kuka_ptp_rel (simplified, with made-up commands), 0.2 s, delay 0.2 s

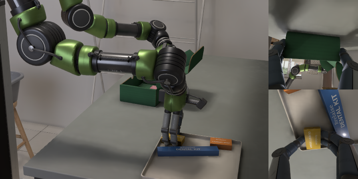R joints 2 18 73 40 -88 94, 586 -170 21, 0 0 -100, -12 -99 0, 36, tips 0 -28 145, 12 26 147, -12 25 147. L joints 39 7 75 65 -86 149, 457 288 40, -9 -83 -56, 99 -11 0, 126, tips 0 75 145, 12 -71 147, -12 -75 145. Torso joints 718. Base. Camera 721 -1247 558, -21 91 -35, 97 23 2

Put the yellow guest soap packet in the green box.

R: PTP_REL {A1 0.01, A2 -0.13, A3 1.88, A4 -0.03, A5 -1.34, A6 1.11}
R: GRIP(18.7)
R: SET_index({index_x 0.0, index_y -2.2, index_z -1.1})
R: SET_middle({middle_x 0.0, middle_y -1.7, middle_z -1.2})
L: GRIP(115.9)
